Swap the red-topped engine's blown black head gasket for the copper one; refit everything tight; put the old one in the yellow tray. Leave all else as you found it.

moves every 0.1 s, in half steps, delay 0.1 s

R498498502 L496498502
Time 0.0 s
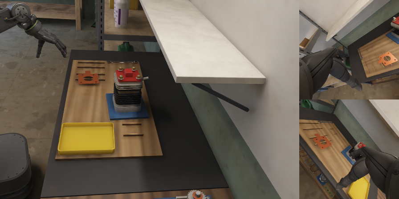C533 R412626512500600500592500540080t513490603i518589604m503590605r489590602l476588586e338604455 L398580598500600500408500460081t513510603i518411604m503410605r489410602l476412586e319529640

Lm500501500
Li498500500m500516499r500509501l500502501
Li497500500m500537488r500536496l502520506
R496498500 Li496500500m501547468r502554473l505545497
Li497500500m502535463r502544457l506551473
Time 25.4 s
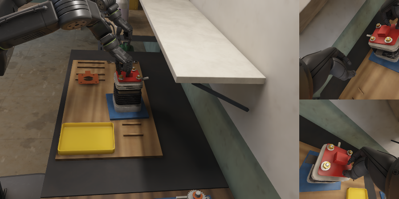C533 R488639508499600500598501478010t514523605i513555605m506536562r492533556l482533550e450561447 L482628564500600499402500521011t513477604i513444605m505463562r492466556l482467550e395566604

R461498428
R443498470
R460498534t491505499
R496498578t498501499
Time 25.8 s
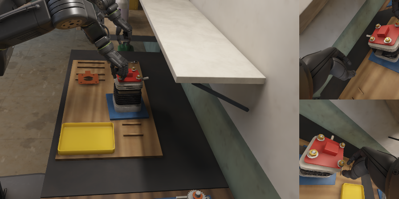C533 R481639503500600501598500478010t512523605i513555605m506536562r492533556l482533550e448557443 L482627562500600500402500521011t513477604i513444605m505463562r492466556l482467550e395566604

R535500568e506524561
R552500525t501500500e506518521
R534498459e503500466
R501498416
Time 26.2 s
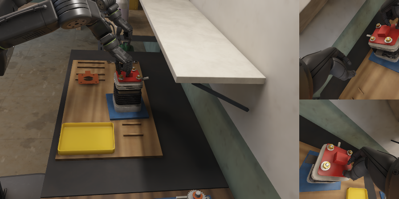C533 R488639509499600500598500478010t512523604i513555605m506536562r492533556l482533550e449560448 L482628564500600499402500521011t513477604i513444605m505463562r492466556l482467550e395566604

R461498428
R443498470t493502500
R462498536t493505499
R496500580t498501500e500514576
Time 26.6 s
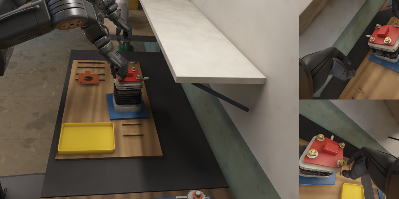C533 R481639503500600501598500478010t513523605i513555605m506536562r492533556l482533550e449558443 L482627562500600500402500521011t513477604i513444605m505463562r492466556l482467550e395566604

R535502568
R552500525
R534498459
R504496416
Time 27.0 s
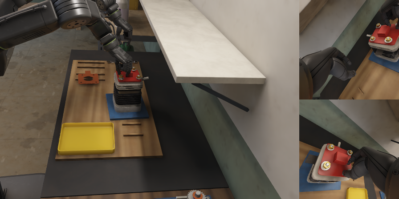C533 R488639510499600500598500478010t512523605i513555605m506536562r492533556l482533550e449560448 L482628564500600499402500521011t513477604i513444605m505463562r492466556l482467550e395566604

R477498429e495482445
R467500467t493502499
R477500508t494505499
R493500531t499501499
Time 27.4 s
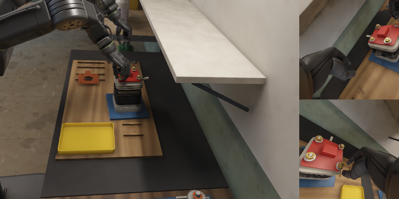C533 R483639502500600501598500478010t513523605i513555605m506536562r492533556l482533550e449558442 L482627562500600500402500521011t513477604i513444605m505463562r492466556l482467550e395566604

R503498530
R502498518
R499498506
hold
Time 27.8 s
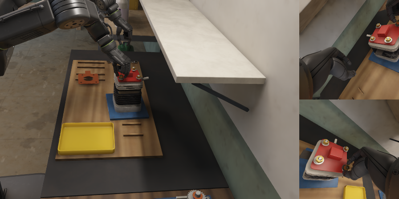C533 R484639506500600500598500478010t512523604i513555605m506536562r492533556l482533550e449559445 L482627563500600499402500521011t513477604i513444605m505463562r492466556l482467550e395566604

hold
hold
hold
hold
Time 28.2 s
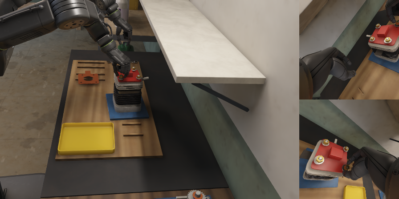C533 R484639506500600500598500478010t512523604i513555605m506536562r492533556l482533550e449559445 L482627563500600499402500521011t513477604i513444605m505463562r492466556l482467550e395566604

hold
R498500496500510500500
R499500494500520500500
R498500496500526500500
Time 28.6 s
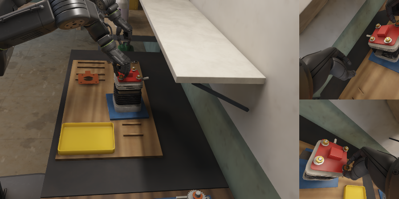C533 R484639506500600500596500473010t512523604i513555605m506536562r492533556l482533550e449559446 L482627563500600499402500521011t513477604i513444605m505463562r492466556l482467550e395566604

R498500496500524498500
R498500498500516498500
hold
hold
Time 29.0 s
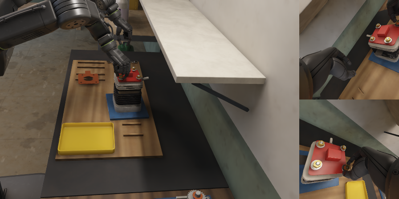C533 R484640506500600500593500462010t512523604i513555605m506536562r492533556l482533550e449560448 L482627563500600499402500521011t513477604i513444605m505463562r492466556l482467550e395566604

Rt500501500i500498500
Rt500504500i500495500
hold
R498498498i500495500
Rt500503500i500495500
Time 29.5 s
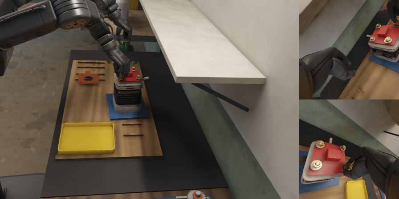C533 R484640506500600500593500462005t512526604i513551605m506536562r492533556l482533550e449560448 L482627563500600499402500521011t513477604i513444605m505463562r492466556l482467550e395566604

Rt500499500i500498499
Rt501504499i501495498m500500499r500501499
Rt501509497i501491496m500500497r500500498l500500498
R498498498t502512496i502490496r500500497
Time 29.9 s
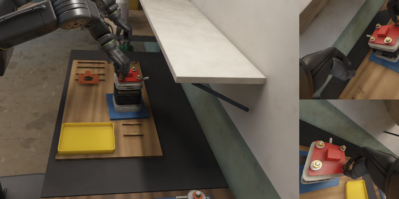C533 R484639506500600500593500462004t512526604i513549605m506537562r492534555l482533550e449560448 L482627563500600499402500521011t513477604i513444605m505463562r492466556l482467550e395566604

R498490498t501511497m500500497l501500498
R498484498i502490497m500500497r500500498l501501498
R498478498r500500498
R498478498m500500497r500500498l500500498
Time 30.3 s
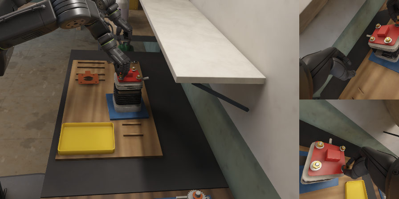C533 R484637506500600500593500462003t513527604i514549605m506537558r492534552l483534547e449559448 L482627563500600499402500521011t513477604i513444605m505463562r492466556l482467550e395566604

R498484498
Rm500500497r500500498l500500498
hold
hold
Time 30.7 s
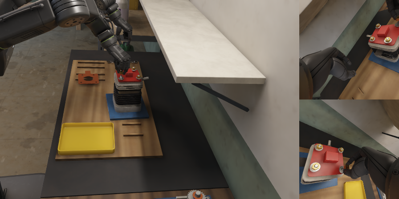C533 R484635506500600500593500462003t512527604i514549605m506537555r492533550l482533545e448558447 L482627563500600499402500521011t513477604i513444605m505463562r492466556l482467550e395566604

R487496491500488500500t502510497m500501498r499501498l500501499e495490487
R476492483500474500500e493482471
R466488478500464500500
R462488476500460500500 L499498494
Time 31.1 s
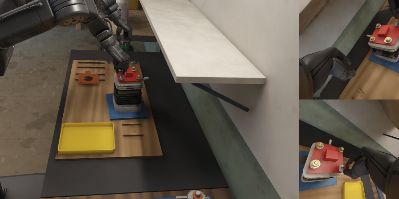C533 R482635504500600500596500471003t513527604i514549605m506538553r491534548l482534544e447555443 L482627563500600499402500521011t513477604i513444605m505463562r492466556l482467550e395566604

R460488476500458500500 L506500477
R460490476500458502500 L515504455500502500500
R464490478500458502500 L525506430500506500500
R466494478500458502500e489492447 L533508413500506500500e562492446
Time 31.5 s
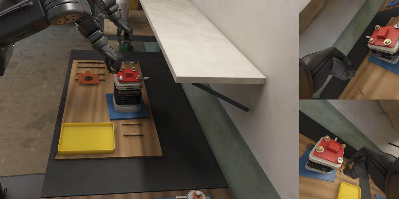C533 R475633500500600500600500497004t513527604i514549605m506538553r491534548l482534544e446553433 L484628558500600499402500522011t513477604i513444605m505463562r492466556l482467550e399565600

R468498479500458500500e489496451 L538510401502506500500
R470504481502460500500e491502451 L539510397502506498500
R468512481502462500500 L536508399500508498500
R468524483500468500500 L534508407
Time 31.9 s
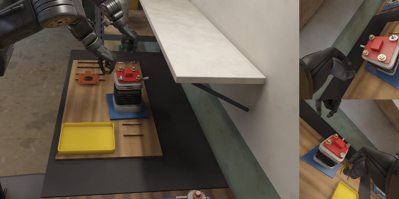C533 R469633497500600500596500526004t513527604i514549605m506538553r491534548l482534544e444553423 L492630539500600500404500526011t513477604i513444605m505463562r492466556l482467550e411564588

R467554485500480500500e523554474 L526506426500506498500
R471588487e537578492 L517506449
R477610492500498502500e544602500 L509502473
R482618496e541610508
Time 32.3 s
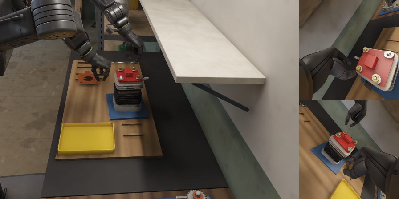C533 R465644494500600500594500535004t513527604i514549605m506538553r491534548l482534544e449564421 L496631528500600501404500529011t513477604i513444605m505463562r492466556l482467550e418566581

R484620498e535608514
R484618498
R484614496e518608506
R486606497
